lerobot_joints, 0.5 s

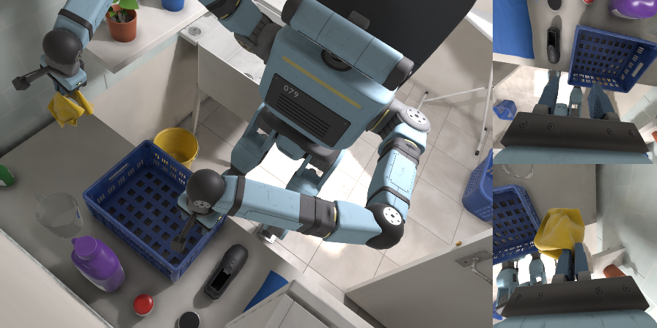R joints -34 136 24 90 -68 80 21, 610 -519 1353, 0 -29 -96, 1 -96 29, 6. L joints 101 8 -88 69 -81 97 -118, 664 -22 1325, 0 0 -100, 0 -100 0, 50. Torso joints 456. Camera 935 116 2107, -52 -15 -84, -56 80 20
{"right_j1.pos": -33.7, "right_j2.pos": 136.0, "right_j3.pos": 23.8, "right_j4.pos": 90.2, "right_j5.pos": -68.0, "right_j6.pos": 79.6, "right_j7.pos": 21.1, "right_grip.pos": 6, "left_j1.pos": 100.7, "left_j2.pos": 7.5, "left_j3.pos": -88.4, "left_j4.pos": 69.2, "left_j5.pos": -81.2, "left_j6.pos": 96.5, "left_j7.pos": -117.8, "left_grip.pos": 53, "t1.pos": 455.7}

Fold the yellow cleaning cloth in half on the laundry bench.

{"right_j1.pos": -34.1, "right_j2.pos": 136.0, "right_j3.pos": 23.5, "right_j4.pos": 90.4, "right_j5.pos": -68.2, "right_j6.pos": 79.0, "right_j7.pos": 21.3, "right_grip.pos": 5, "left_j1.pos": 100.4, "left_j2.pos": 7.6, "left_j3.pos": -88.8, "left_j4.pos": 69.4, "left_j5.pos": -81.3, "left_j6.pos": 96.0, "left_j7.pos": -117.7, "left_grip.pos": 53, "t1.pos": 486.4}
